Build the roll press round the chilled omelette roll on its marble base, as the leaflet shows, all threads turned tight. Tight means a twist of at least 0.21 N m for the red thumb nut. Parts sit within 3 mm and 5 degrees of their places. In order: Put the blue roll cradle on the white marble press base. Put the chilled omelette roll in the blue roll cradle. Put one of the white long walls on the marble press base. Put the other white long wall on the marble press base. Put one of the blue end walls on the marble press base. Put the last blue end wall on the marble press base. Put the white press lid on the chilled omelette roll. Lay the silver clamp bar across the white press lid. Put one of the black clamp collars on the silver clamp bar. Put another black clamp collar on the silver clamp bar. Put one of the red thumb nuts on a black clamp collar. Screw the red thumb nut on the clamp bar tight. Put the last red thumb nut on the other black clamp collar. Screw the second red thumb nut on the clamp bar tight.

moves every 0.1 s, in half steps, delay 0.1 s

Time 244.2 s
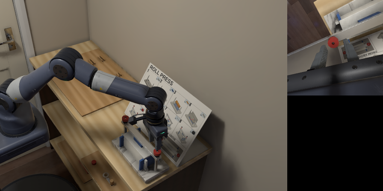C539 R519732462508600498455505589040e438658487

R467452510496500487500
R477464508497500492500
R489480504499500496500
hold
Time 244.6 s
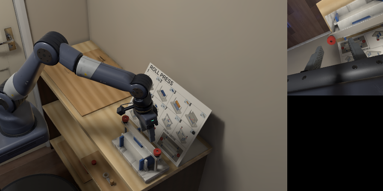C539 R513722464516599496456511589060e426645491

R498498500
hold
R498498500
hold
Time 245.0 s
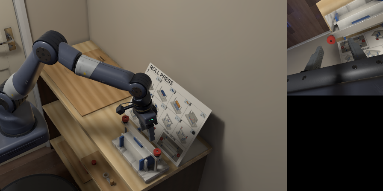C539 R513722464517599496456511589060e425644491

hold
hold
hold
hold
